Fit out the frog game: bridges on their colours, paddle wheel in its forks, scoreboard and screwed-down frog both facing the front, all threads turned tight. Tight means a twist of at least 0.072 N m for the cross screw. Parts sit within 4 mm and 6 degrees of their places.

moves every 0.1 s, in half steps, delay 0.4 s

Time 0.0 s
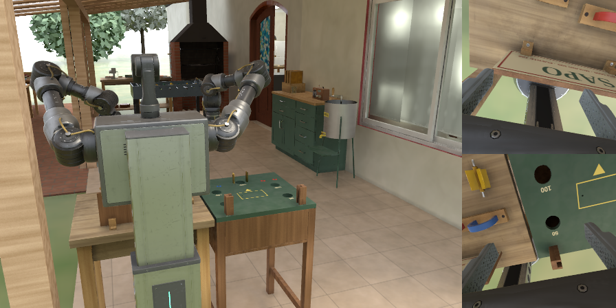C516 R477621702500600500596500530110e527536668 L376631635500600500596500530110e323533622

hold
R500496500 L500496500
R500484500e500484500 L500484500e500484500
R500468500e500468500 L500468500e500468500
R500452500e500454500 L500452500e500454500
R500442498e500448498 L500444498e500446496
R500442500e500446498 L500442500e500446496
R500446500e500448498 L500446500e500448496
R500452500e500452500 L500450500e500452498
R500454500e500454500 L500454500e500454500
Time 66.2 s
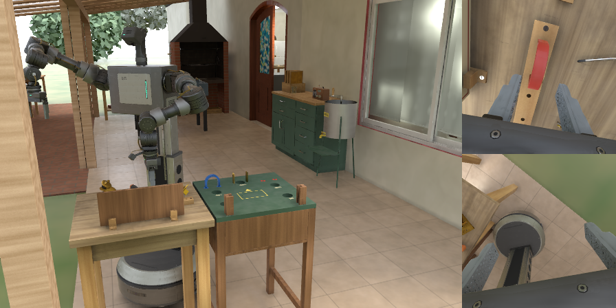C516 R254592733500600500408500538110e237507790 L405660673500600501470499595045e458565685

L500520498
L502538498
L502552500
L502556500e488528501
L500552500
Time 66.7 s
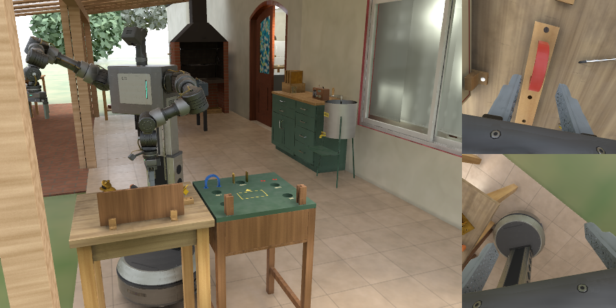C516 R254592733500600500408500538110e237507790 L405660673500600500470500595045e458565685

L500542500
L502526500500498500500
hold
hold
L500498500500500500460
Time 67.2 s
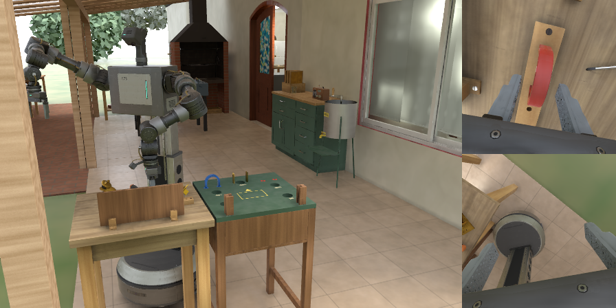C516 R254592733500600500408500538110e237507790 L405671673500600500470500595045e456571685

L500500500500500500460
L498500500500500500460
hold
L500500500500500500470
hold
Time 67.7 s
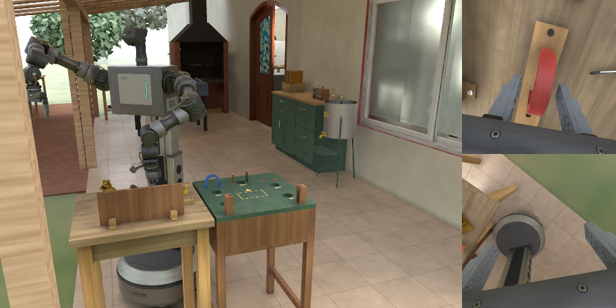C516 R254591733500600500408500538110e237507790 L405674673500600500469500595045e456573685

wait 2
L500472500
L502446500
L504426502
L515430511
L543452528
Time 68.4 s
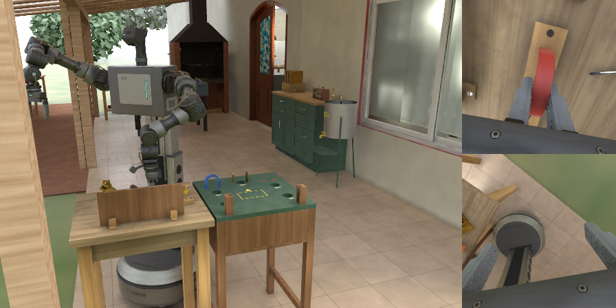C516 R254592733500600500408500538110e237507790 L405675673500600500469500595018e455574685

L574480546e580480525
L600500562e598490538
L606504565e604494547
L608504567e605496555
L606504567e602494561
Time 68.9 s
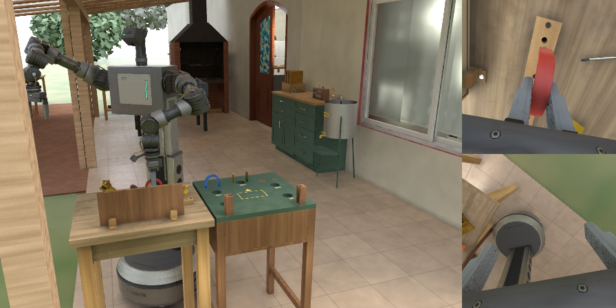C516 R254592733500600500408500538110e237507790 L408661675500600500469500595018e462566686

L606502567
L606504565
L608504565
L608504565
L608504567
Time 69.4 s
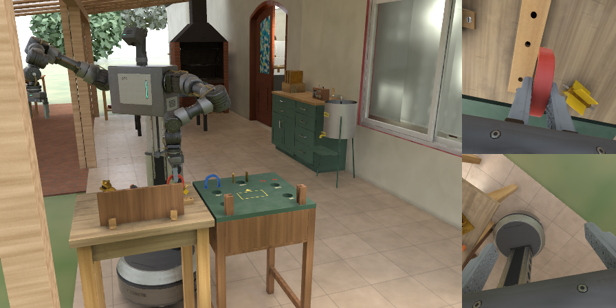C516 R255591732500600500408500538110e237507790 L433662690500600500469500595018e486564698

L606502567
L606502565
L606502565
L608504565
L606504565e546464618
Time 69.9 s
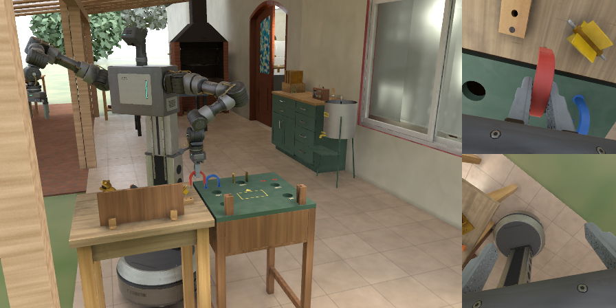C516 R255591732500600500408500538110e237507790 L458663705500600500469500595018e508562719

L608504565e536466617
L606502565e528470614
L606502567500502498500
L606502567
L606504565
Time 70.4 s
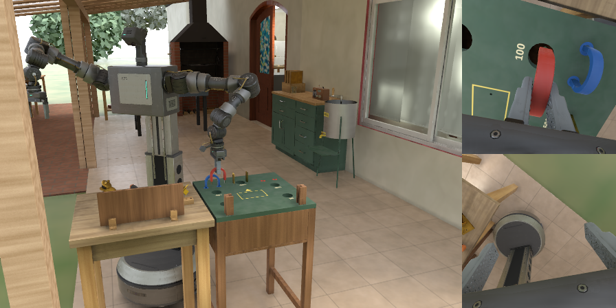C516 R254591733500600500408500538110e237507790 L483664721500600500469500595018e523554747

L606504563e503474578
L608504565e498482572
L606502565
L606502565
L604500565
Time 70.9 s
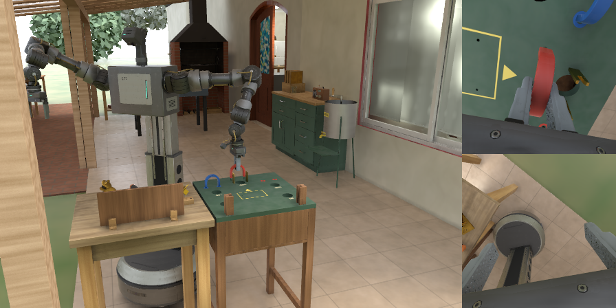C516 R254591733500600500408500538110e237507790 L508665737500600500470500595018e527546771

L604508563
L602514561
L581526549
L557534535
L527528516
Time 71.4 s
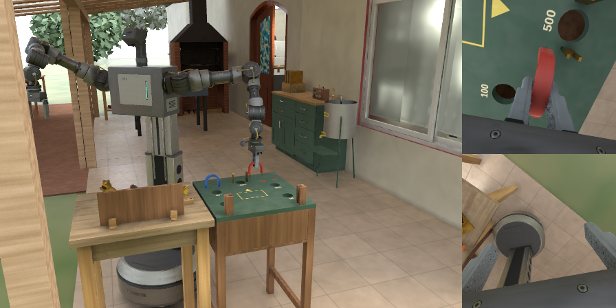C516 R254591733500600500408500538110e237507790 L534666753500600500470500595018e526543784

L510512505
hold
hold
hold
hold
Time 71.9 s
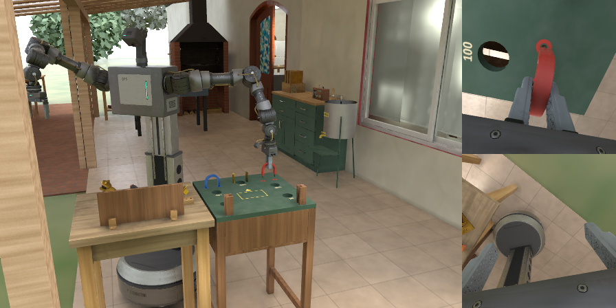C516 R255591733500600500408500538110e237507790 L551672763500600500470500595018e526548786

hold
L500504500498500502500
L500508500499500506500
L500510500
L500510500
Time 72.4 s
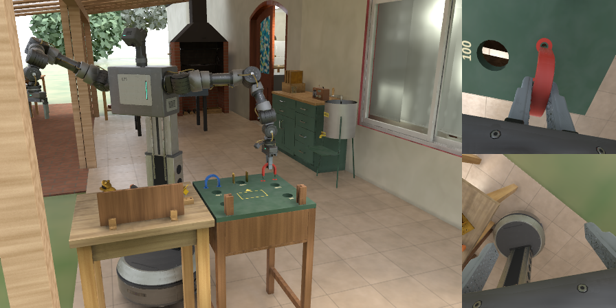C516 R254592733500600500408500538110e237507790 L551672763501600500470500595018e526548786

L498512500
L498512500e501516508
L500512500
L500510500
Re500500502 L500512502e499518508
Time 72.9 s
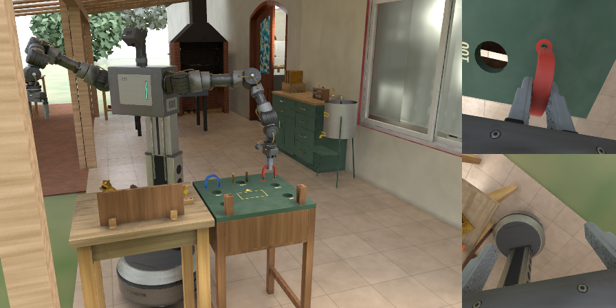C516 R254591733500600500408500538110e237507790 L551674763498600499470500595018e527551785

L500510500e497520516
L500510500e496522520
L500510500e497520514
L498512500e497520512
L500510500e497520512
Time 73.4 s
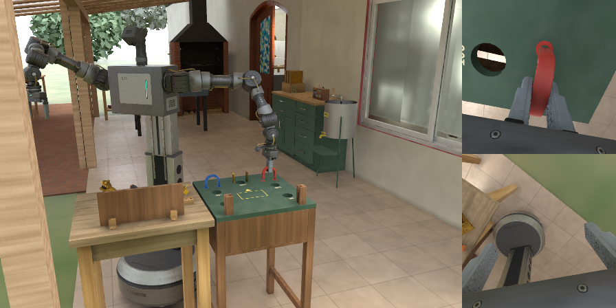C516 R254592733500600500408500538110e237507790 L551678763498600499470500595018e527554786

L500498500e502500498
hold
R502500500
hold
hold
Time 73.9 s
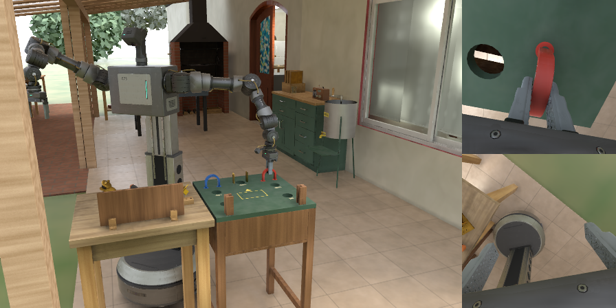C516 R254592733500600500408500538110e237507790 L551680763498600499470500595018e526559790

hold
L500500500500500500522
L500500500
hold
hold
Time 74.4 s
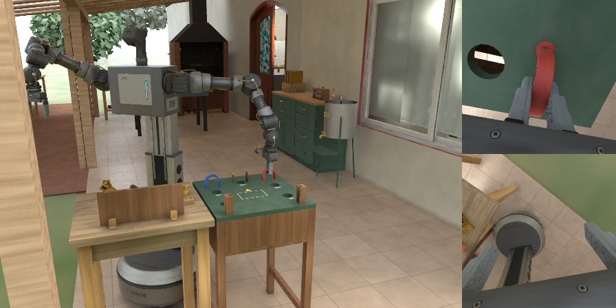C516 R254592733500600500408500538110e237507790 L551680763498600499470500595018e526559789

hold
L500478500
L500446500500500500526
L488424497500498500500
L471418490500492500500
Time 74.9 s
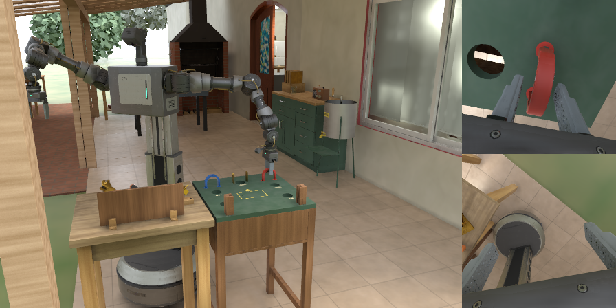C516 R254592733500600500408500538110e237507790 L551680763498600499470500595040e526559789

L440440477500484500500
L413472467500476500500
L392498459500472500500
L390506457500470500500
L390506459500470500500e503520492
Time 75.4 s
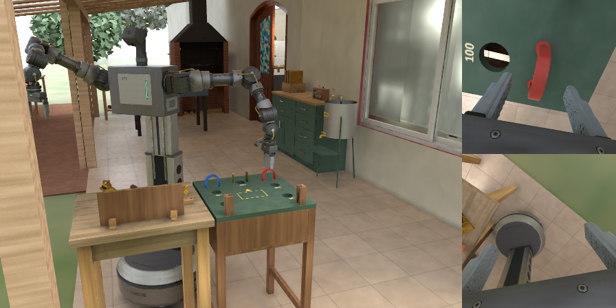C516 R254592733500600500408500538110e237507790 L549668763498600499468500595066e526548792

L388504460500470500500e504526482
L386504460500470500500
L386504460500470502500
L388504458500470502500
L390506459502470502500
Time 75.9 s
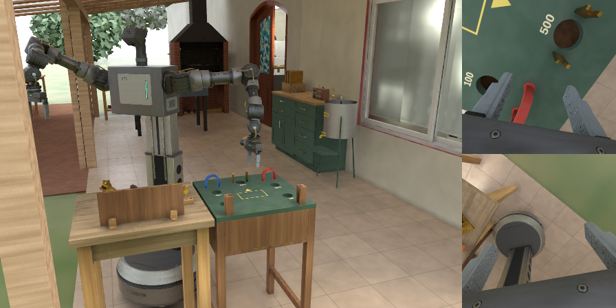C516 R254592733500600500408500538110e237507790 L526665754499600499448500585066e525547793

L388506458502468500500e505532393
L390506459502468500500e494522366
L390504457500470500500e482508337
L390504459500470500500e462508321
L386504460500468500500e447524324
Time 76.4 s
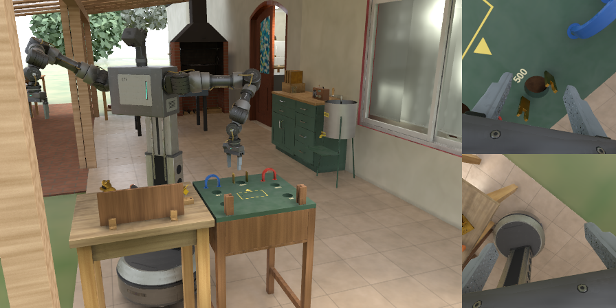C516 R254592733500600500408500538110e238507790 L499666744499600499429500570066e527553780

L386506460500468500500e434542341
L386506460500468502500
L386506460500470502500
L388504460502468500500
L390504459502470500500
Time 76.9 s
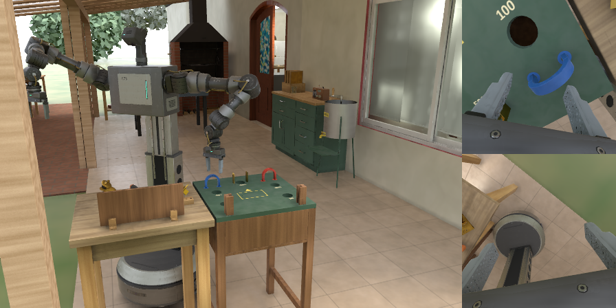C516 R254592733500600500408500538110e237507790 L473667734500600499413501550066e521557743

L403504464500472500500
L423504473500478500500
L452502484500486500500
hold
L496500500500498500500
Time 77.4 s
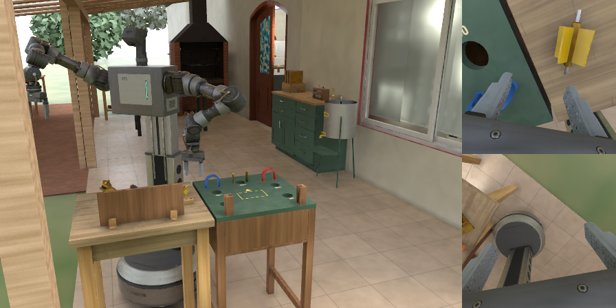C516 R254592733500600500408500538110e237507790 L447669724500600500404500527066e499568709

L502500500
hold
L500506496
L499526486500502500500
L500548478
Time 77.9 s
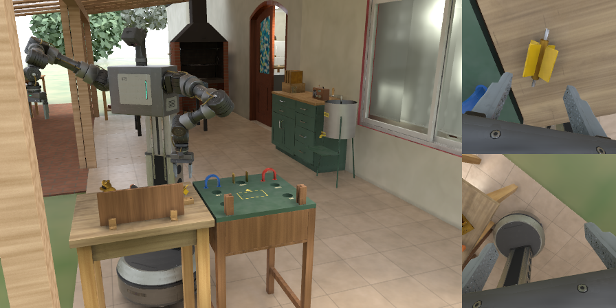C516 R254592733500600500408500538110e237507790 L436669720500600500401500517066e487571699

L502564480500502500500
L501566490
L502560496
L500548500
L500528500
